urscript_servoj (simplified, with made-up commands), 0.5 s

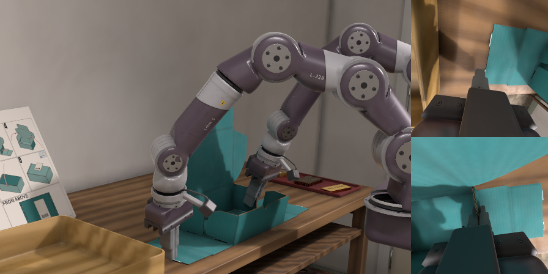R joints -22 31 28 92 -37 14 58, 509 -36 40, 35 -1 -94, -1 -100 0, 6. L joints 32 38 25 80 23 40 -54, 464 377 27, 11 -22 -97, -8 -97 21, 0. Torso joints 633. Base. Camera -269 1376 503, 54 -82 -18, -83 -56 5
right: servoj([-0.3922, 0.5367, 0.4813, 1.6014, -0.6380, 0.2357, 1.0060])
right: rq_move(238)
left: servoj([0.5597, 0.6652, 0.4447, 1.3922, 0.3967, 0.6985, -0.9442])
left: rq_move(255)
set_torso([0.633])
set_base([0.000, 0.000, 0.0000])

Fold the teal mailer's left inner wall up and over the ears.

right: servoj([-0.3313, 0.6169, 0.3092, 1.7639, -0.3610, 0.0798, 0.7133])
right: rq_move(255)
left: servoj([0.5697, 0.6421, 0.4629, 1.4188, 0.4132, 0.6718, -0.9653])
set_base([0.000, 0.000, -0.0001])
